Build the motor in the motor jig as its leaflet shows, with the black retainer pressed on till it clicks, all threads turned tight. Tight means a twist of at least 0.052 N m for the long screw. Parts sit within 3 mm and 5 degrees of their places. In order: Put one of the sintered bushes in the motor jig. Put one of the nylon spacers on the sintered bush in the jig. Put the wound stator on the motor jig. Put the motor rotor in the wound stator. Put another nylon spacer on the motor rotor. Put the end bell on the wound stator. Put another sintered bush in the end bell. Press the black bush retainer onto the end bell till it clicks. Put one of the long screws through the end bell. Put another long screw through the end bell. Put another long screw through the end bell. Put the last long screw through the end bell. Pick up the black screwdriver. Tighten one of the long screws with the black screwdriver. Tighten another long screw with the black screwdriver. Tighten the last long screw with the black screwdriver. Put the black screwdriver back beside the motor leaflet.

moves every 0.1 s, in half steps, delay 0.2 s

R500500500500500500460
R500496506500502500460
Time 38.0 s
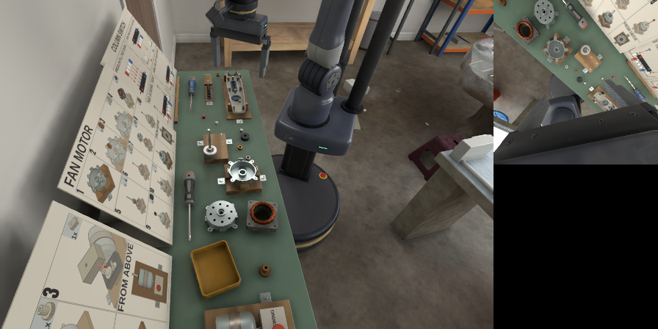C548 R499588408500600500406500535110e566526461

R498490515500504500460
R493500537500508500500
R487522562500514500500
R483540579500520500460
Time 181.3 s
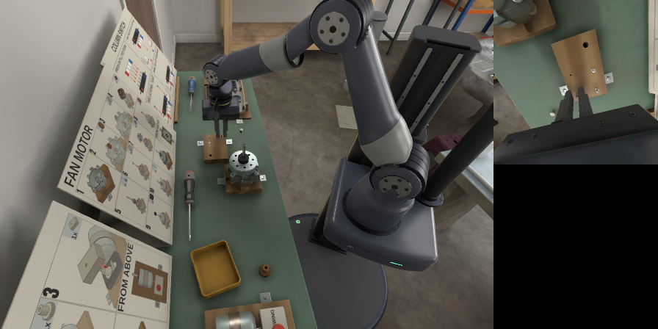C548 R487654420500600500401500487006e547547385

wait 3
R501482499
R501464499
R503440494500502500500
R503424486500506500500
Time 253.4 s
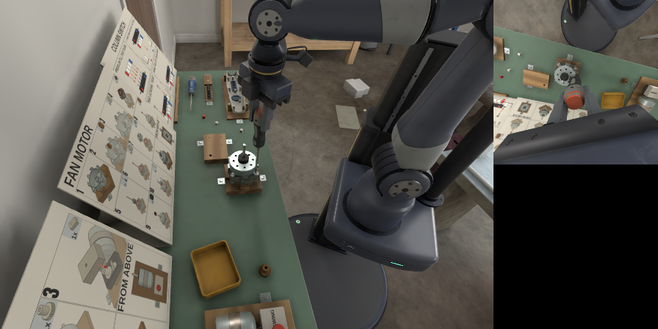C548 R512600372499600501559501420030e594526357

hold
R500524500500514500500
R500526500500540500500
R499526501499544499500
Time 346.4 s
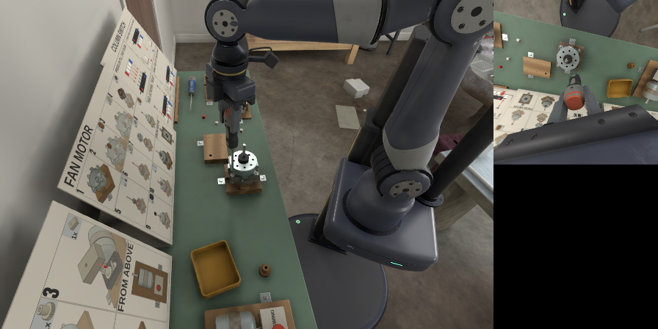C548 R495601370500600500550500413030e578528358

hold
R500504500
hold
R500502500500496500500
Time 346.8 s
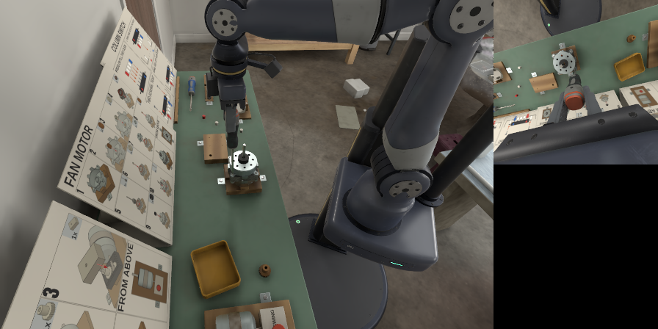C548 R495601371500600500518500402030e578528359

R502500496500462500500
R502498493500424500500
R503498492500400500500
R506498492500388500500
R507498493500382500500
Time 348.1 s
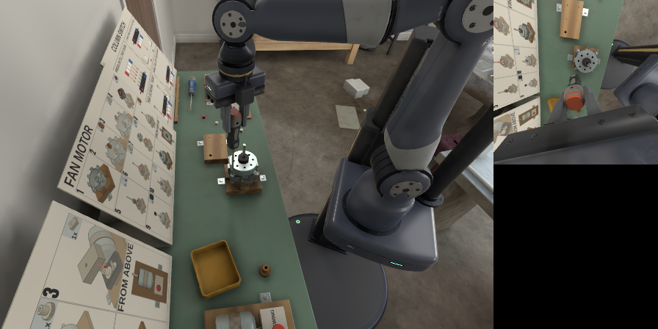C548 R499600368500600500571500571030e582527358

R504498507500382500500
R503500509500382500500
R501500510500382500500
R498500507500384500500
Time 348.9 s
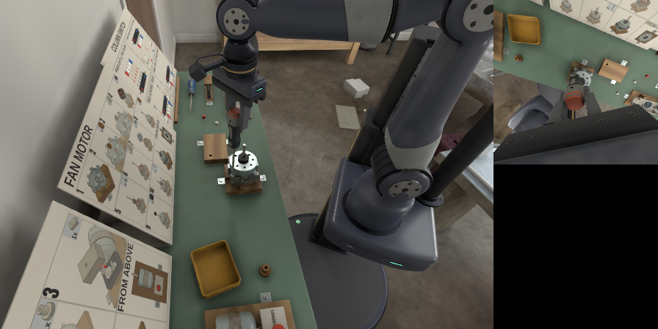C548 R499600372500600500422500563030e582527358

R491500503500382500500
R490500498500382500500
R492500497500384500500
R493500496500392500500
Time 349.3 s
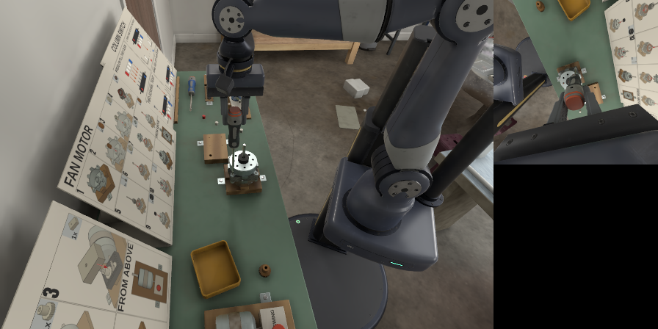C548 R497600373500600500402500478030e580528359

R496500496500416500500
R501502499500486500500
R506504503500558500500
R508506503500598500500
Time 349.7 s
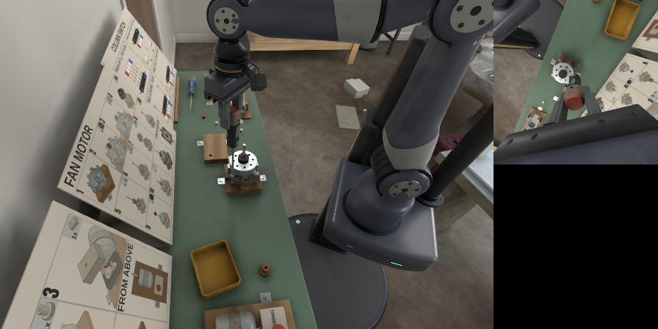C548 R496601372500600500447500415030e579528359

R508506503500612500500
R508506500500618500500
R510506499500622500500
R510506496500620500500
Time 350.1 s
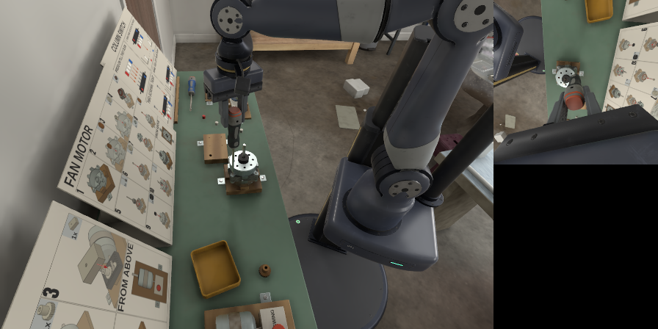C548 R497601373499600500408500461030e580528359

R509506495500620500500
R506506492499618499500
R503506492499620499500
R502506490499618499500
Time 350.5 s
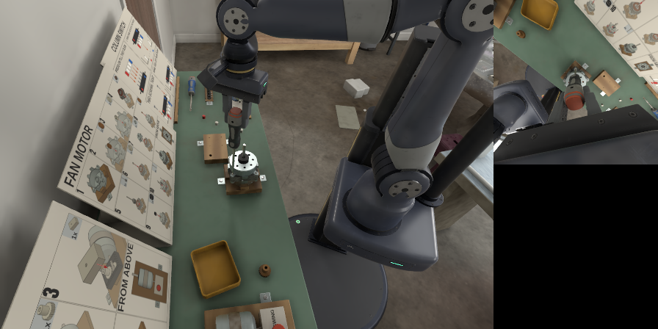C548 R499601372499600500413499549030e582527358

R502506490500620500500
R500506489500618500500
R497506491500620500500
R495506491499620499500
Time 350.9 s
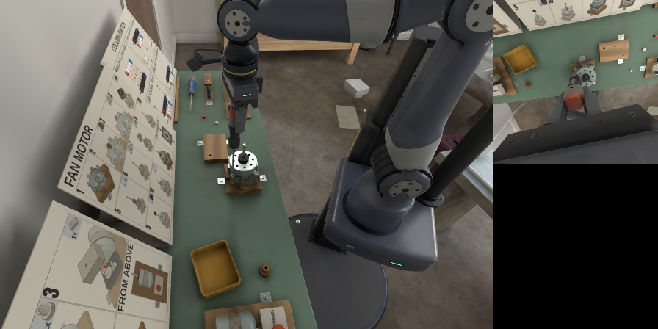C548 R500601370499600500494500600030e583527358

R493506493499620499500
R492506494500618500500
R492506497500620500500
R492506500500620500500
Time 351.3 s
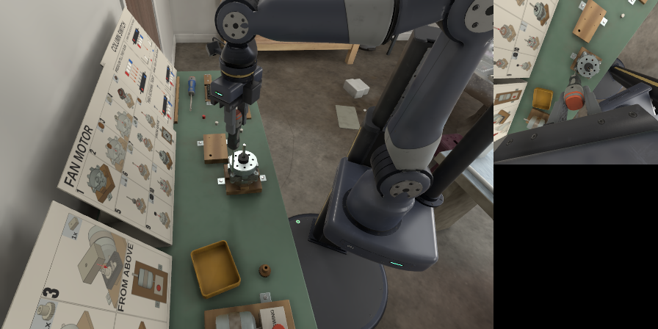C548 R499601369500600500566500575030e582527358

R492506500500620500500
R491506503500620500500
R493506504500620500500
R494506505500620500500
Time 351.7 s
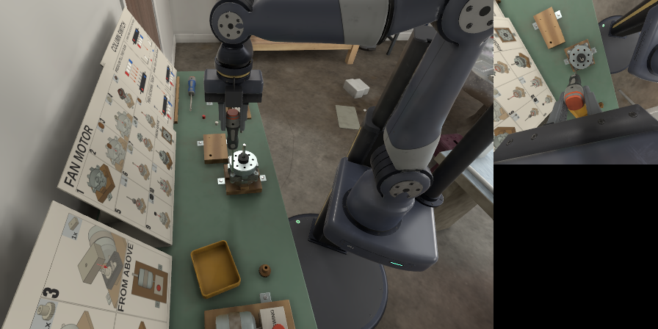C548 R497601368500600500600500495030e580528358

R496506507500616500500
R497504508500608500500
R498504507500596500500
R500504503500558500500
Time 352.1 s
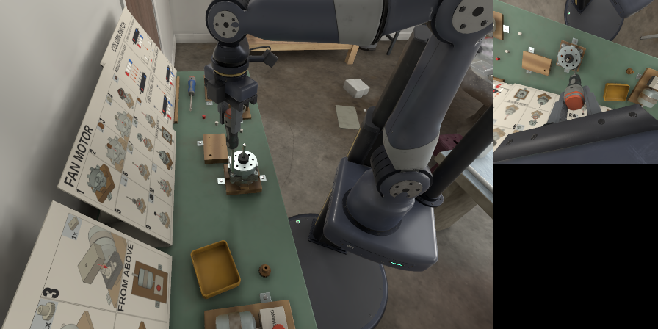C548 R495601370500600500550500414030e578528359

R500504500500520500500
hold
hold
R502500496500460500500
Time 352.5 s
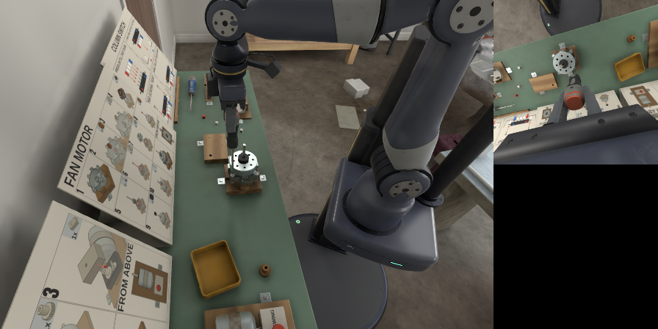C548 R495601371500600500518500402030e578528359

R502498493500420500500
R503498492500398500500
R506498492500388500500
R507498493500382500500
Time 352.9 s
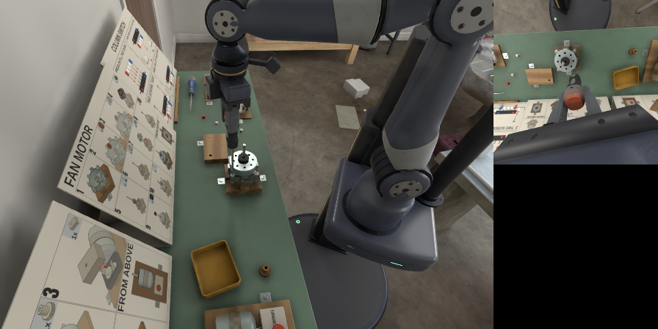C548 R495601370500600500546500411030e578528358

R507498493500382500500
R509498495500384500500
R510500499500382500500
R510500502499384499500
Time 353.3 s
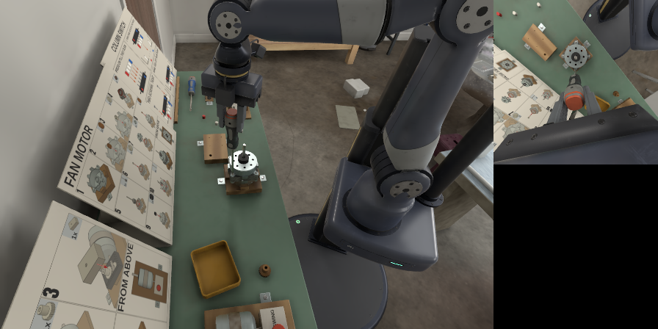C548 R497601368500600500599500489030e581528358

R510500502499384499500
R508498503500382500500
R508498506500380500500
R507500507500382500500
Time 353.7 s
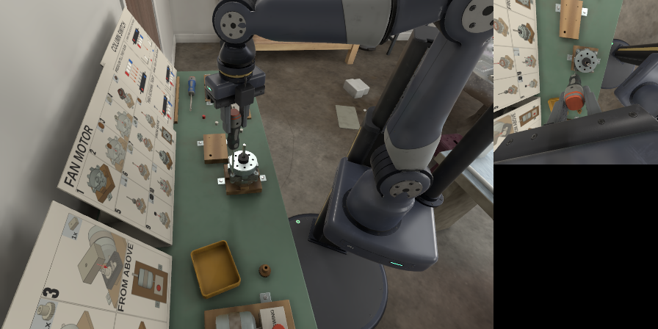C548 R498601368500600500579500562030e582528358

R504500507500382500500
R503498509500384500500
R500498508500384500500
R497500508500382500500
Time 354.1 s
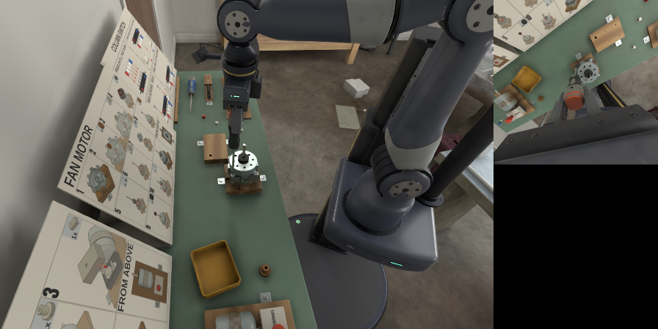C548 R500601370500600500489500599030e583527358

R496500507500384500500
R496500507500382500500
R494498505500382500500
R491498503500382500500
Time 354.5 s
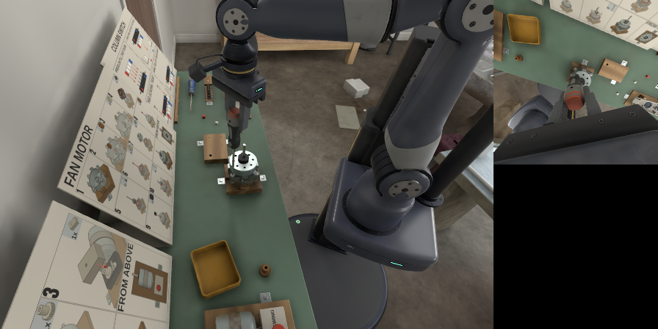C548 R499601372500600500422500562030e582527358

R490500501500382500500
R492500500500384500500
R492500497500384500500
R493500496500390500500
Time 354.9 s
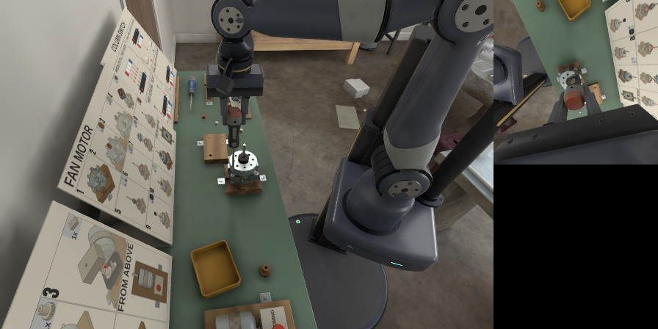C548 R497601373500600500402500478030e580528359

R496502496500414500500
R501502499500486500500
R506504503500558500500
R508506503500598500500
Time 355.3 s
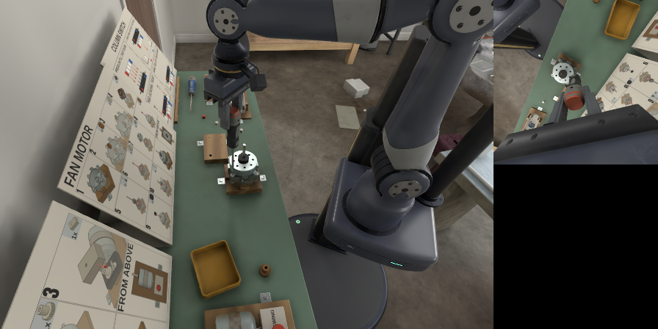C548 R496601372500600500447500415030e578528359

R510506502500614500500
R511506500500618500500
R510506499500618500500
R507506496500620500500
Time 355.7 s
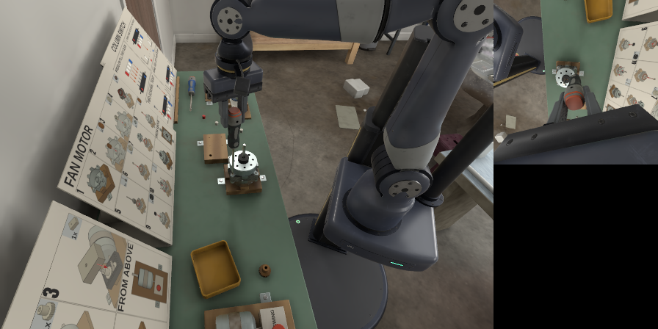C548 R497601373499600500404499473030e581528359

R506506495499618499500
R507506493499618499500
R506506492500618500500
R503506489500618500500
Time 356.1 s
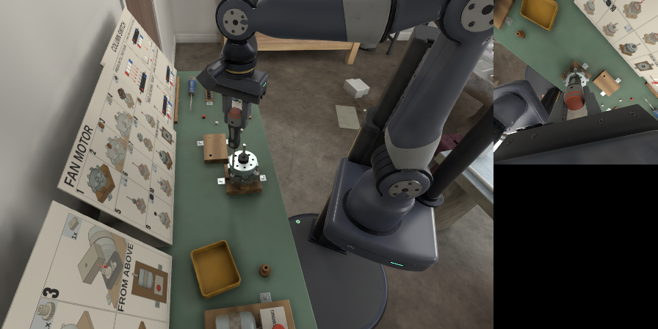C548 R499601372499600500413499549030e582527358

R502506490499620499500
R499506490499620499500
R496506490500620500500
R495506491500618500500
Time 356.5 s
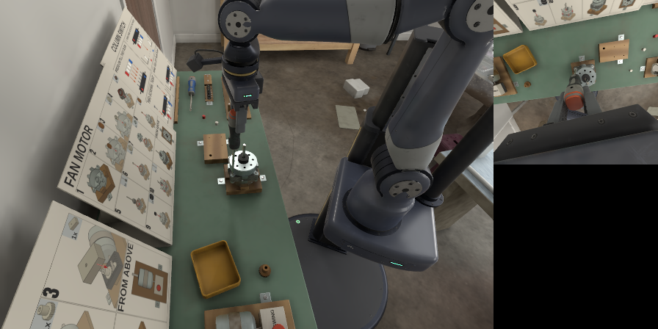C548 R500601370499600500483500599030e583527358

R493506493500618500500
R493506496500618500500
R492506497500620500500
R490506498500620500500
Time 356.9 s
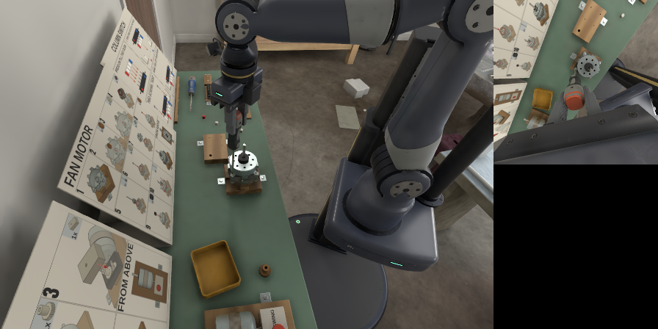C548 R499601368500600501566500575030e582527358

R490506501500620500500
R491506503500620500500
R493506504500620500500
R494506505500618500500
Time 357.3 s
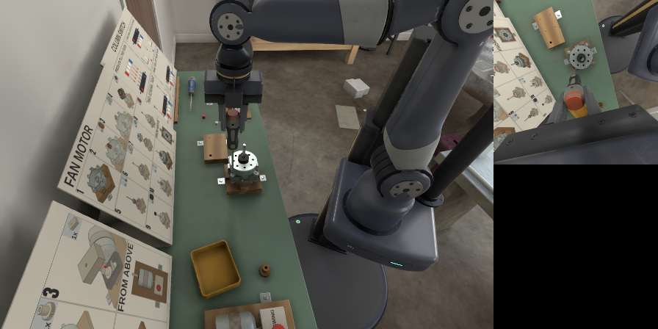C548 R496601368500600500599500483030e579528358

R496506507500618500500
R497504508500612500500
R498504507500588500500
R500500500500518500500
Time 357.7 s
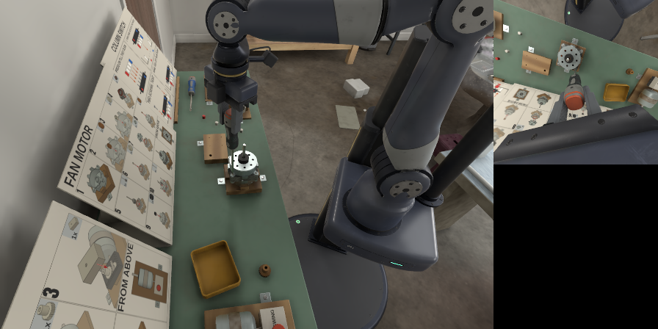C548 R495601369500600500559500419030e578528358

R500498494500444500500
R503498492500402500500
R506498492500388500500
R507498493500384500500
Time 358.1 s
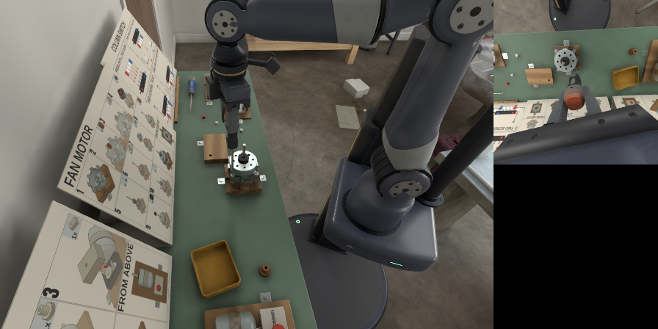C548 R495601370500600500554500416030e578528358

R509498495500382500500
R510498496500384500500
R509500497500382500500
R508500500499384499500
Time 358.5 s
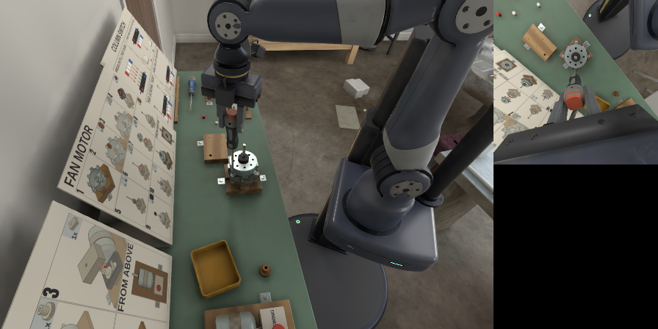C548 R497601368500600500599500490030e580528358

R510500502499384499500
R508498503500384500500
R508498506500384500500
R507500507500384500500
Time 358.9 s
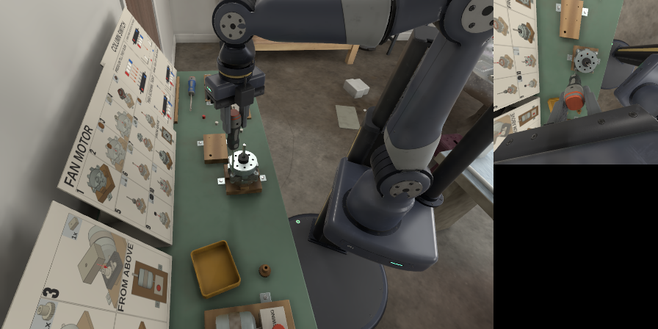C548 R498601368500600500578500562030e582528358

R504500507500384500500
R503498509500384500500
R500498508500380500500
R497500508500380500500
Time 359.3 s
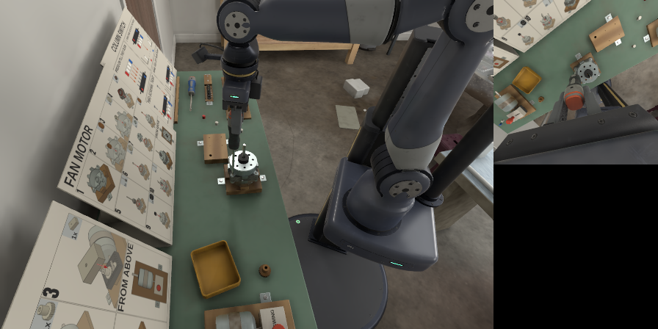C548 R500601370500600500501500600030e583527358

R496500507500384500500
R496498507500384500500
R494498505500384500500
R493500504500382500500
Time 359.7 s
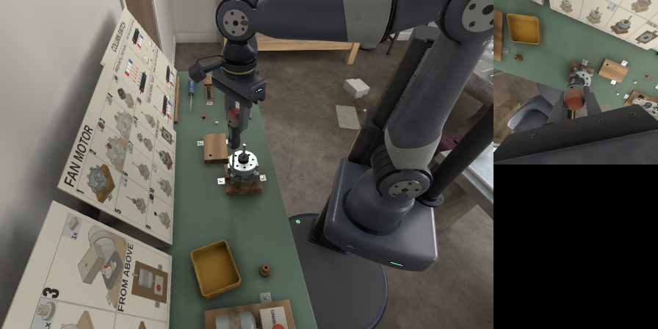C548 R499601372500600500422500563030e582527358

R492500500500384500500
R492500500500382500500
R492500497500386500500
R493500496500394500500
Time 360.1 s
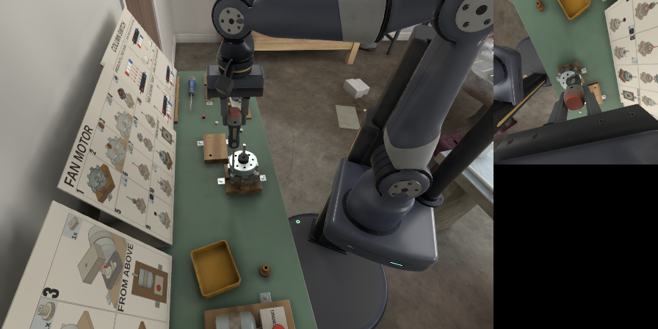C548 R497601373500600500405500467030e580528359

R496500496500406500500
R497500497500444500500
hold
R500500500500498500500
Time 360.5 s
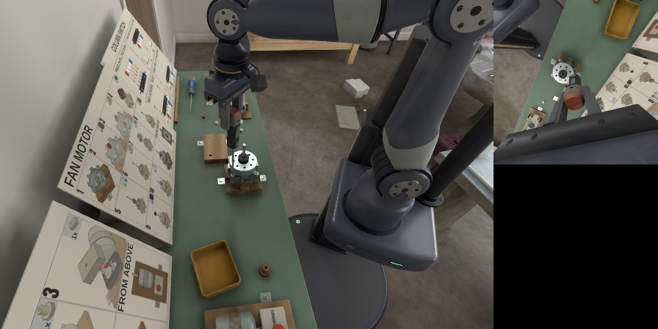C548 R496601372500600500452500412030e579528359

hold
R501500499500504500500
R503506500500522500500
R504512502500540500500
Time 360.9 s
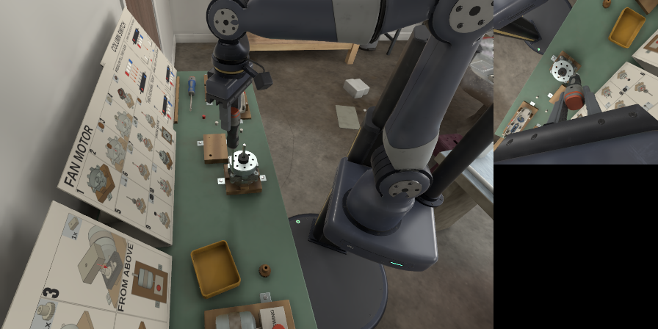C548 R496601372500600500454500411030e578528359

R503518503500550500500
R504520502500552500500
R504524502500554500500
R504524502501554499500
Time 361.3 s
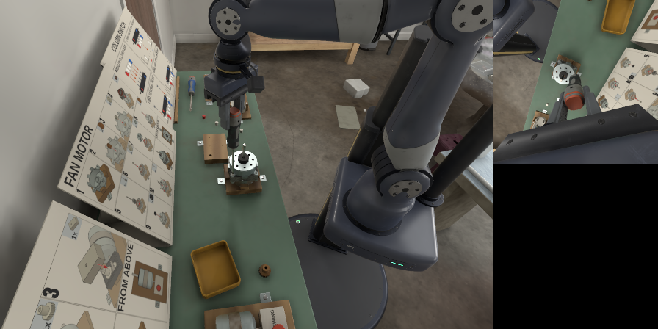C548 R496601373499600500427500432030e579528359

R503524500501552499500
R503524500501552499500
R503524500500552497500
R506524500499552499500
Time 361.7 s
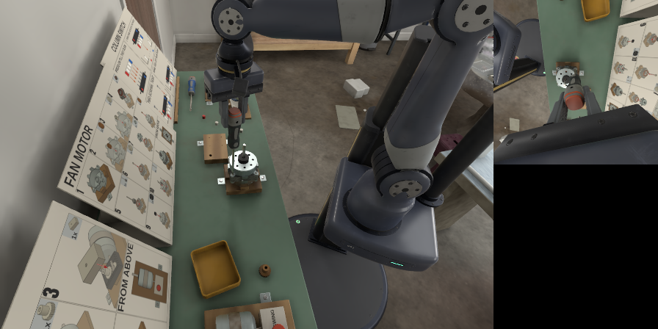C548 R497601373499600500408499461030e580528359

R504524499500552500500
R506524497501554499500
R503524497500554497500
R503526497500552497500
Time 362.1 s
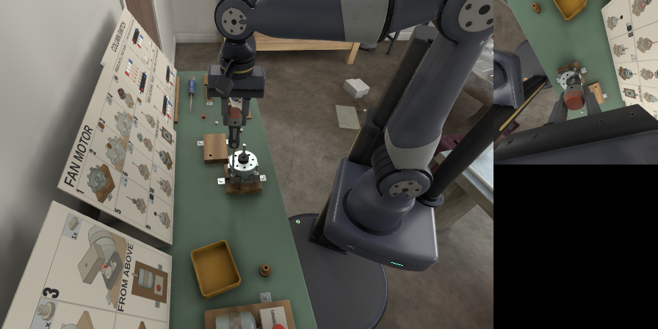C548 R498601373499600500400499499030e581528359

R503526497500552497500
R504524496500552497500
R504524496500554497500
R504526496499552499500
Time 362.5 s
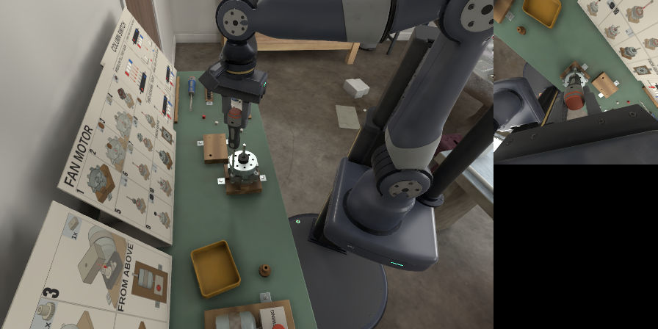C548 R499601372499600500408499538030e581528359

R503526494499552499500
R502524496500552497500
R502524496500554497500
R502526496500554497500
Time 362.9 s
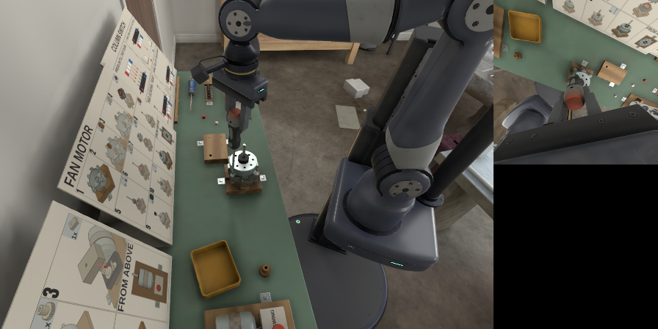C548 R499601372498600500429499571030e583527358

R502526496500552497500
R500526494500552497500
R500524494500552497500
R500526494500552497500
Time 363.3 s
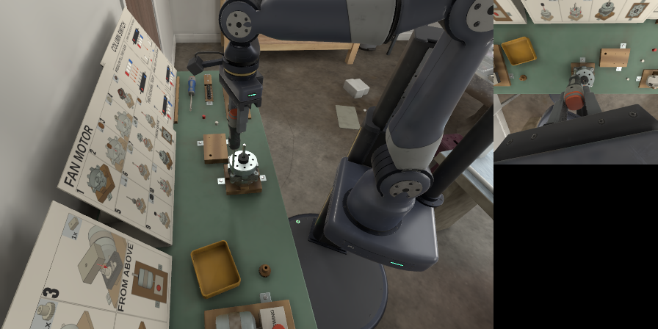C548 R500601371499600501467499594030e583527358

R500526494499552499500
R500526494497552497500
R500526494497554497500
R500524494499552496500
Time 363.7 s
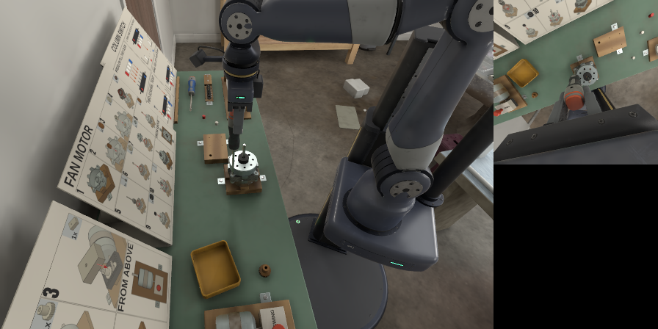C548 R500601370498600501506499600030e583527358

R499526496499552496500
R499526496497554497500
R499526496497554497500
R497524494497552497500
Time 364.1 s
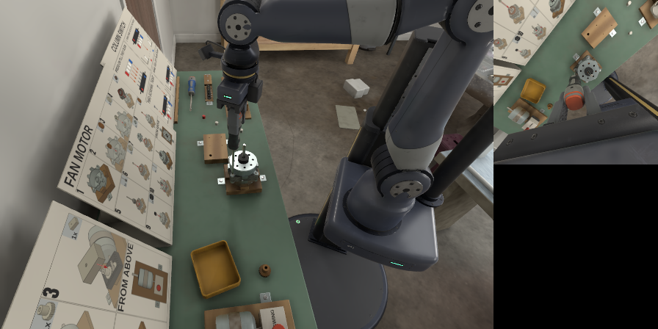C548 R499601369499600501544500590030e583527358

R496526496497552497500
R496526496497552497500
R496526496499552499500
R497526497499552499500
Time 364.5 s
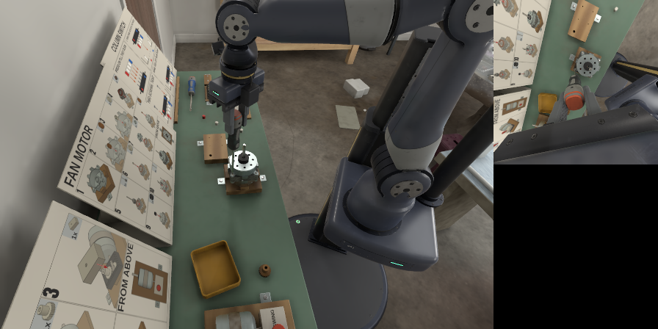C548 R499601369499600501572500570030e582527358

R497524497497552500500
R496524498497554500500
R494526497499554499500
R494526497499554499500
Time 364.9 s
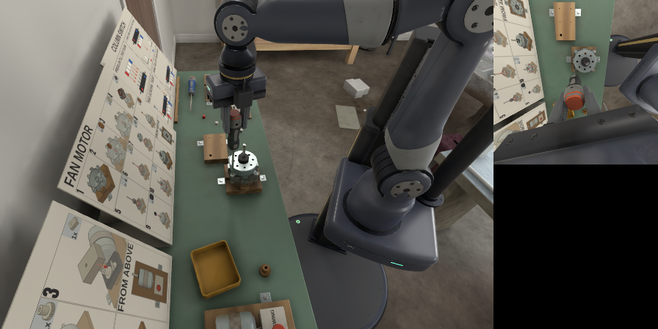C548 R498601368499600501595501532030e581528358

R494526500497554500500
R496524501497552500500
R494526500497552500500
R494526500499554499500
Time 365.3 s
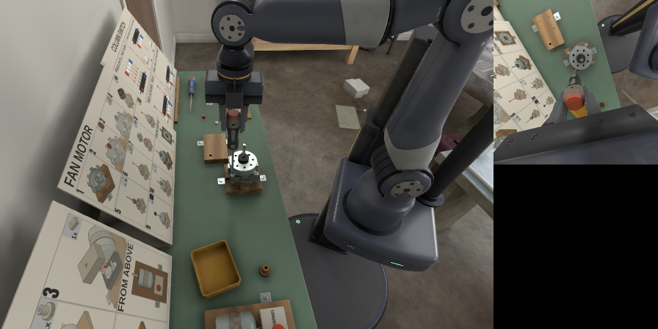C548 R497601368499600501600501494030e580528358

R496526501499554499500
R496524501497554500500
R496524501499552501500
R496526501500552500500
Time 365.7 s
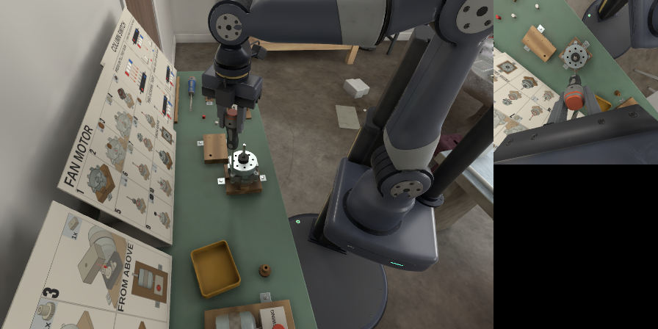C548 R496601369500600501590501455030e579528358

R497526503500554500500
R497526503500550500500
R499526501500532500500
hold
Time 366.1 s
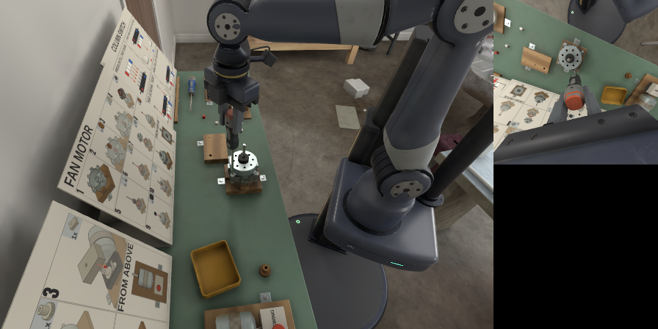C548 R496601369500600501570501428030e579528358

hold
R500514500499500499509
R500502500
R500484500500498500500
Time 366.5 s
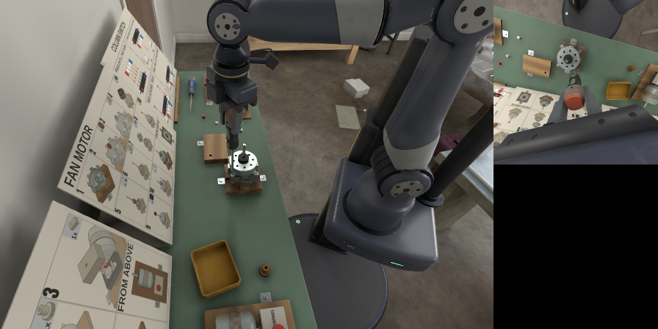C548 R496601369500600501563501422030e579528358

R500464500500496500509
R499454496500488500500
R497458491500482500500
R492468480500476500500
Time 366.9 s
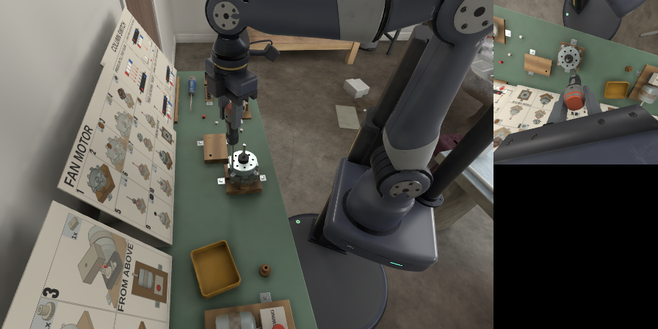C548 R495596369500600500565500424031e579528358

R483476467500472500500
R475488455500468500500
R471498445500462500500
R467502438500460500500
